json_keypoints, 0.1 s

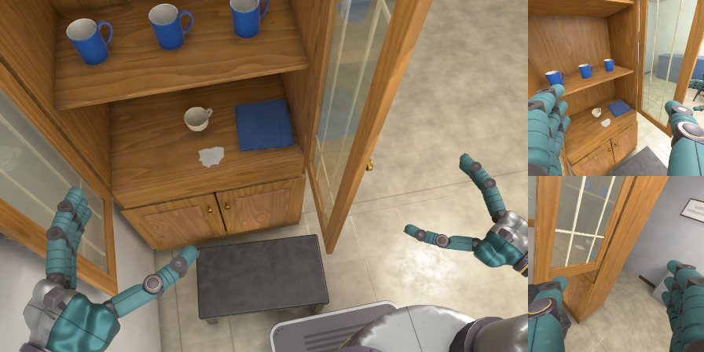R 454 -264 956, 84 54 -12, 53 -75 40, 202, tips 0 -119 232, 37 116 235, 0 116 235, -37 116 235. L 392 493 1278, 83 -54 -16, -56 -83 -9, 202, tips 0 120 232, 37 -117 234, 0 -117 234, -37 -117 234. Camera 76 277 2034, 45 -6 -89, -19 -98 -3
{"right": {"points": [353.9, -328.1, 969.8, 395.0, -181.0, 911.9, 513.5, -346.6, 999.5], "thumb": [0.0, -119.0, 232.1], "index": [36.8, 116.4, 234.7], "middle": [0.0, 116.4, 234.7], "ring": [-36.8, 116.4, 234.7]}, "left": {"points": [292.7, 558.0, 1297.5, 330.1, 401.9, 1267.4, 453.5, 584.9, 1288.1], "thumb": [0.0, 119.6, 231.8], "index": [36.8, -116.9, 234.5], "middle": [0.0, -116.9, 234.5], "ring": [-36.8, -116.9, 234.5]}}

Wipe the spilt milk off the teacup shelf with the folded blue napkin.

{"right": {"points": [353.3, -327.5, 950.2, 394.4, -180.5, 891.9, 512.9, -346.0, 979.7]}, "left": {"points": [292.3, 558.5, 1278.8, 329.8, 402.4, 1248.5, 453.1, 585.5, 1269.2]}}
